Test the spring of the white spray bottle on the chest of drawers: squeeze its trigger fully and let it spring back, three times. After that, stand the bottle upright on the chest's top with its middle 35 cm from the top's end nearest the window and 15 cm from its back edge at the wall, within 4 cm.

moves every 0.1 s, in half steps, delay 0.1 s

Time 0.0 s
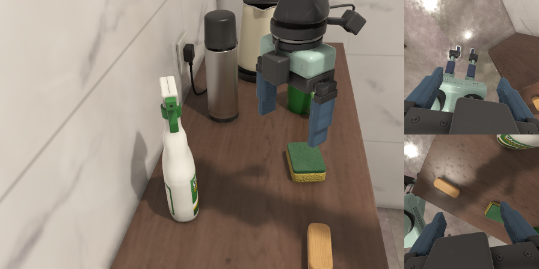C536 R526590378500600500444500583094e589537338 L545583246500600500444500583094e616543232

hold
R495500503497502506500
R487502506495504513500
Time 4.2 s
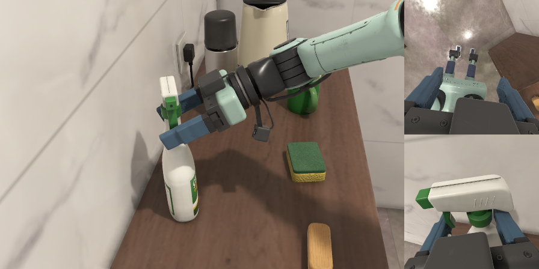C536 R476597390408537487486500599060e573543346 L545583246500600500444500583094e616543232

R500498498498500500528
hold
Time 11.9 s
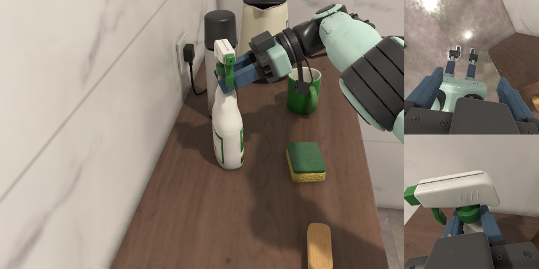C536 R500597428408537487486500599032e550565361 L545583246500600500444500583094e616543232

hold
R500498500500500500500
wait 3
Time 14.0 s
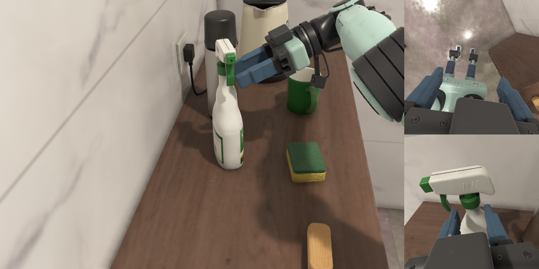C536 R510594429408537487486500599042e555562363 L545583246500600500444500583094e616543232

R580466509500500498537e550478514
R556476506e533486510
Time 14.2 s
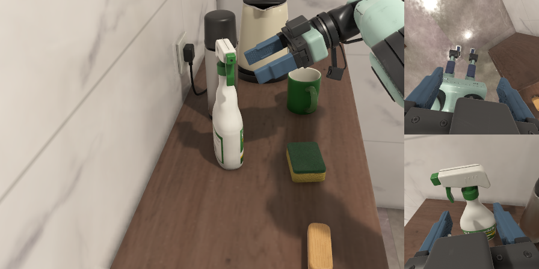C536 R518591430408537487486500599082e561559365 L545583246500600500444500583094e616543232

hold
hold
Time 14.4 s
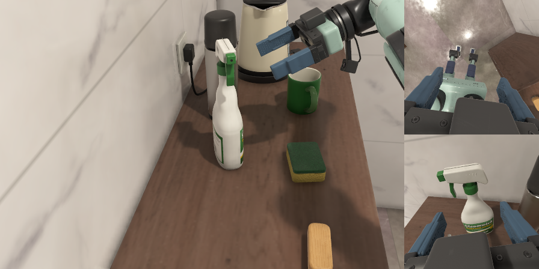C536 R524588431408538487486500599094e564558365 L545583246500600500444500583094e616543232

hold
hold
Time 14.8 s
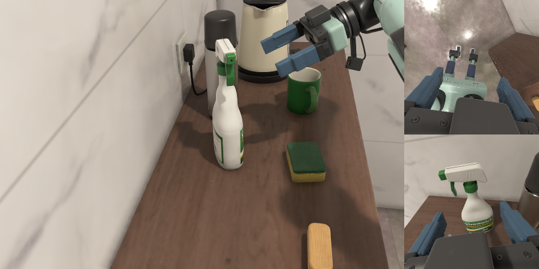C536 R525588431408538487486500599094e565557366 L545583246500600500444500583094e616543232

hold
R500500500
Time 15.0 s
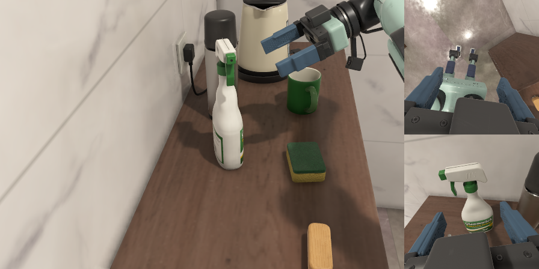C536 R525588431408538487486500599094e565557366 L545583246500600500444500583094e616543232

hold
hold
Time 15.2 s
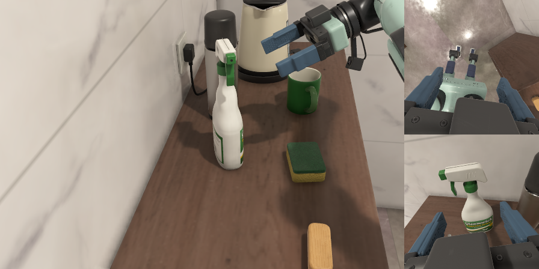C536 R525588431408538487486500599094e565557366 L545583246500600500444500583094e616543232

hold
hold
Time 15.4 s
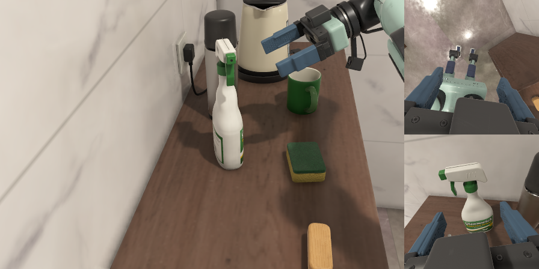C536 R525588431408538487486500599094e565557366 L545583246500600500444500583094e616543232

done
